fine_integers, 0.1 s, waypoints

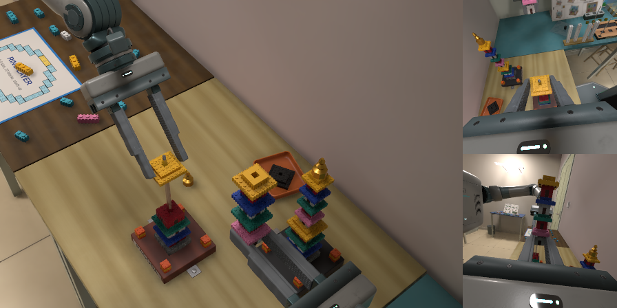R 467 -320 1072, 12 99 0, 99 -12 0, 22. L 497 -106 1006, -9 -70 -71, -99 13 0, 51. Camera 170 -571 1674, 47 46 -75, 71 -70 2
46747,-31969,107243,-12967,-11507,-12926,2150,49656,-10635,100618,16300,-18519,6759,5080

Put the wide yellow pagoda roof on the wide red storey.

46768,-31914,107292,-13052,-11540,-13026,1252,49644,-10574,95048,16392,-18495,6799,4146
